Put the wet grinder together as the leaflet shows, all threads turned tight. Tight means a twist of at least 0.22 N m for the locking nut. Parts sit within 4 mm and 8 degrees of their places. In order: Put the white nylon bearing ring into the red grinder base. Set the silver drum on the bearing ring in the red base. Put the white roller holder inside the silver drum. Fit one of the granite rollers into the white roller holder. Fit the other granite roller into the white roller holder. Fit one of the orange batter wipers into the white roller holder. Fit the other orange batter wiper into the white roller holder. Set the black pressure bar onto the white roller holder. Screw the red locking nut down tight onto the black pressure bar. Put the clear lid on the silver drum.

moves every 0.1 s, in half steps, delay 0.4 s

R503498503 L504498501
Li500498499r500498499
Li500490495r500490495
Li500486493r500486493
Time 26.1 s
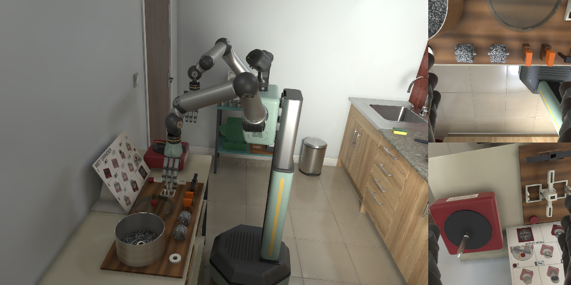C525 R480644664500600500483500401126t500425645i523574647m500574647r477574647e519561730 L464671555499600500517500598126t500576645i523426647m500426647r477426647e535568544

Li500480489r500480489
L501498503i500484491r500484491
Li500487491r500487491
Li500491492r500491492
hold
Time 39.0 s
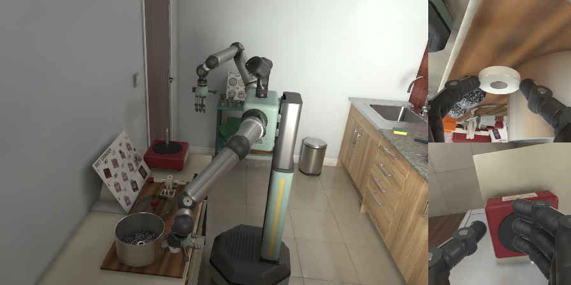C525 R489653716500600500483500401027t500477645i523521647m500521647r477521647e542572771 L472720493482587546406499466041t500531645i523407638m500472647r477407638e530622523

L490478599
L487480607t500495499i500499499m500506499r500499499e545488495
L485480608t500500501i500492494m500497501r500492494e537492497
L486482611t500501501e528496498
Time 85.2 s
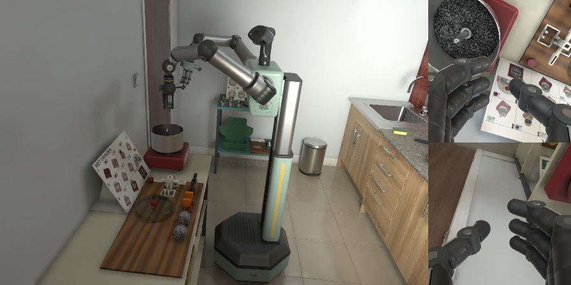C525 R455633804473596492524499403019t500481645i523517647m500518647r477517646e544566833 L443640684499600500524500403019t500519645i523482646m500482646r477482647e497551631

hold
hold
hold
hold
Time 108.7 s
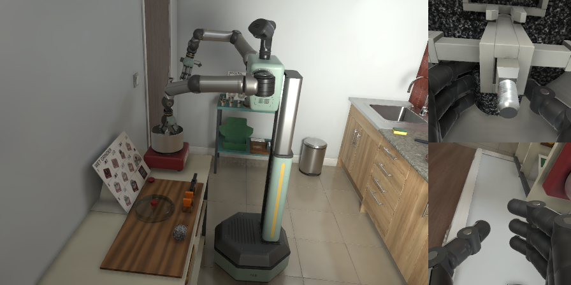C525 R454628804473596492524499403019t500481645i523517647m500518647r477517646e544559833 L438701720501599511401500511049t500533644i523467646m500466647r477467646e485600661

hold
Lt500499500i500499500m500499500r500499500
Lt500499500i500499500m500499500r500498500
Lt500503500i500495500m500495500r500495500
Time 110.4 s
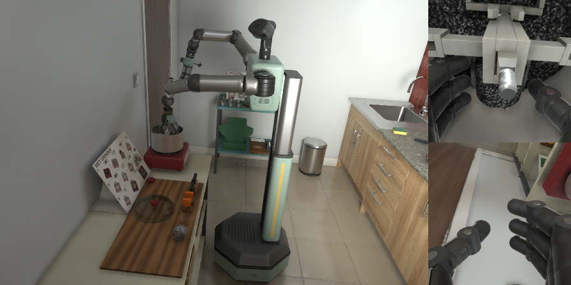C525 R454628804473596492524499403019t500481645i523517647m500518647r477517646e544559833 L438697720501599511401499511061t500540645i523461647m500461647r477461646e484598660

L517462411498500499500m500497500
L522488383496500499500
L525502367496500499500e506486387
L527506366496500499500
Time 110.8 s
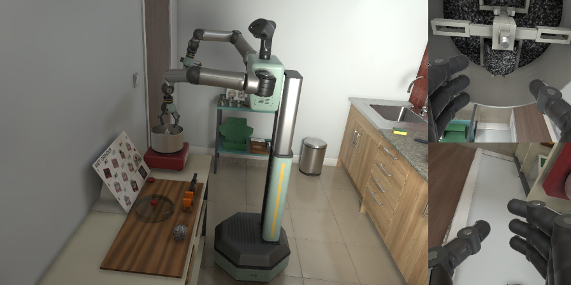C525 R455628804473596492524499403019t500481645i523517647m500518647r477517646e544559833 L439678716500599511401499511065t500542645i523460647m500459647r477459646e483587653

L527508372496500501500
L527514374496500501500
L526520372496500499500
L526526372496500499500
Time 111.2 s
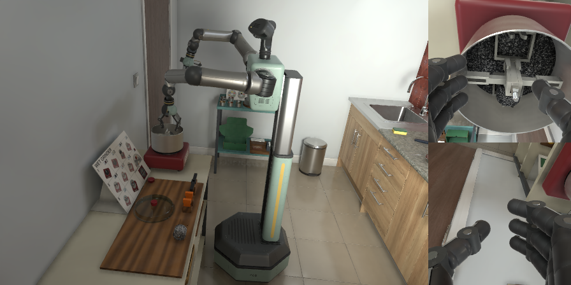C525 R454627803473596492524499403019t500481645i523517647m500518647r477517646e544559833 L443676691500600508401499511069t500544645i523458647m500458647r477458646e483582630

L526530372496500501500e540506418
L526532370494500500500
L525532374
L526534372496500499500
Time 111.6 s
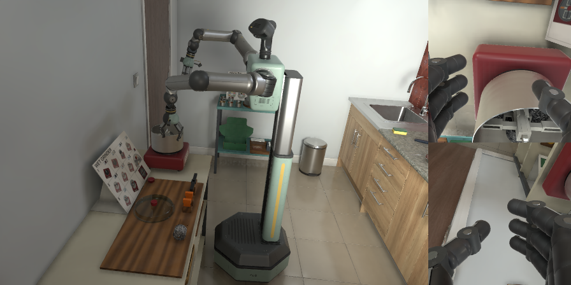C525 R455628804473596492524499403019t500481645i523517647m500518647r477517646e544559834 L449679664500600505401499511069t500544645i523458647m500458647r477458646e489582607

L525534374496500501500
L525534374496500501500
L525534374496500501500e552508449
L526534372496500501500
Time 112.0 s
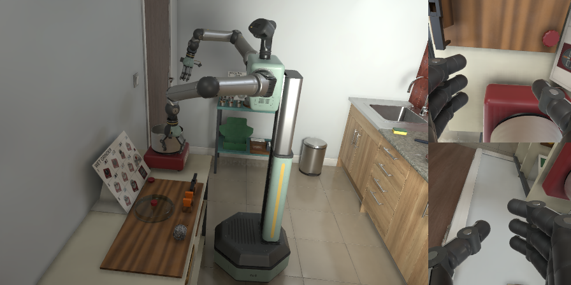C525 R455627804473596492524499403019t500481645i523517647m500518647r477517646e544559834 L454687637500600502401499511069t500544645i523458647m500458647r477458646e500584589

L524530377496500501500
L527534374496500501500
L525532374496500501500e548528467
L525532374496498501500e544526474
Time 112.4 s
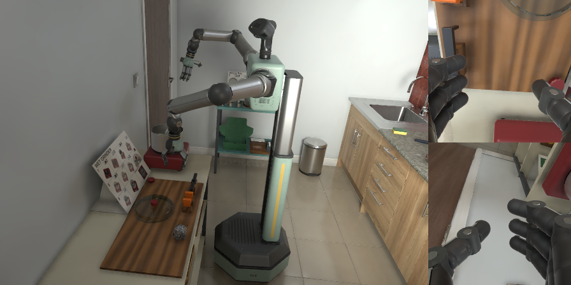C525 R455627803473596492524499403019t500481645i523517647m500518647r477517646e544559834 L459694609499600499401499511069t500544645i523458647m500458647r477458646e512587575

L524534376495498503500
L524532376493500502500
L524532376
L525532374496500501500
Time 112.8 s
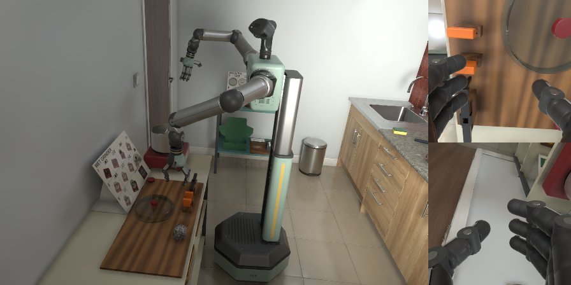C525 R455628803473596492524499403019t500481645i523517647m500518647r477517646e544559834 L464702582500600497401500511069t500544645i523458647m500458647r477458646e524591566

L524532376495500503500
L524530384495500503500
L518522409496500501500
L513514437e491526508
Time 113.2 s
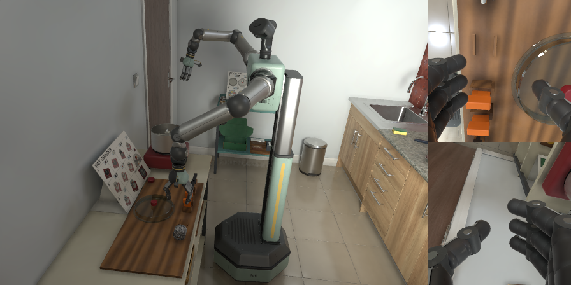C525 R455627803473596492524499403019t500481645i523517647m500518647r477517646e544559834 L469709555499600493401500511069t500545645i523458647m500458647r477458646e531595563

L505506470497500501500
hold
hold
L503496503
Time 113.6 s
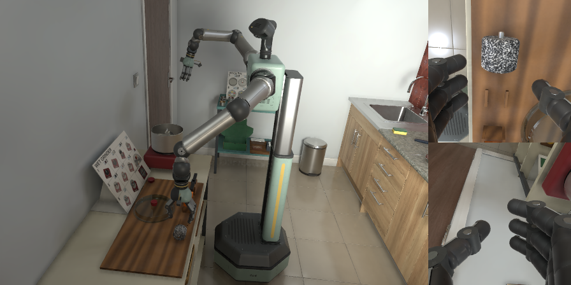C525 R455627803473596492524499403019t500481645i523517647m500518647r477517646e544559834 L473716532499600491401500511069t500545645i523458647m500458647r477458646e531599563

L503500503
L501518503
L499538504
L497552501
